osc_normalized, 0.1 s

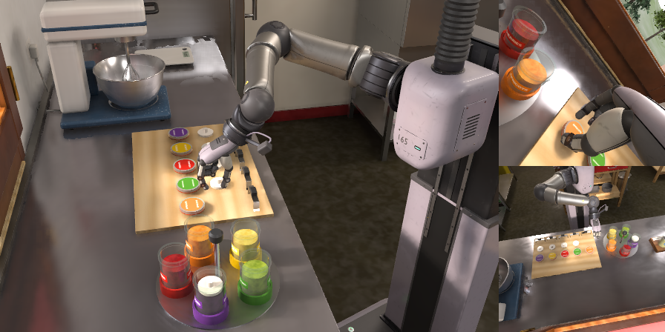R 531 -170 985, 1 0 -100, 94 -34 1, 14, tips 13 20 105, 13 58 105, 6 36 62, -8 34 55. Base. Camera 964 690 1658, -44 -72 -55, -85 52 0

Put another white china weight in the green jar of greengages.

[-0.075, -0.114, -0.044, 0.000, 0.000, 0.000, 0.63, 0.000, 0.000, 0.000, 0.000, 0.000, 0.000, 0.000, 0.000, 0.000, 0.000, 0.000, 0.000, 0.000, 0.000, 0.000]
